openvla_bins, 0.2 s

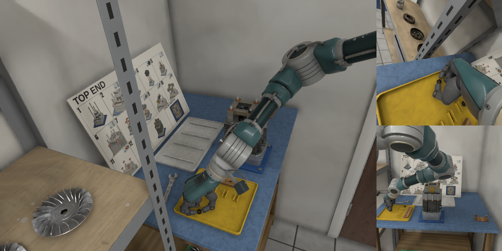R 31 252 764, 6 83 56, -97 17 -15, 7, tips 18 31 107, 18 62 108, 7 43 74, -10 40 66, -21 39 60. Base. Camera 1443, -10 -82 -57

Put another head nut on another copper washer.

128 128 128 128 128 128 0 128 131 128 129 125 128 128 128 128 128 128 128 128 128 128 128 128 128
